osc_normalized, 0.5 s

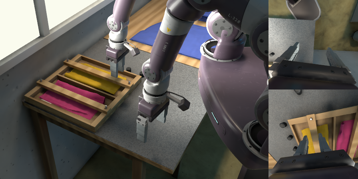R 381 -407 87, 2 -1 -100, 57 82 0, 36. L 296 -29 143, 0 0 -100, 68 74 0, 94. Base. Camera 435 644 849, -9 -77 -63, -99 10 2

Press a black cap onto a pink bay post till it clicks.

[-0.026, -0.302, 0.042, -0.271, -0.340, -0.062, 0.22, 0.000, 0.000, 0.000, 0.000, 0.000, 0.000, -1.00, 0.000, 0.000, 0.000]
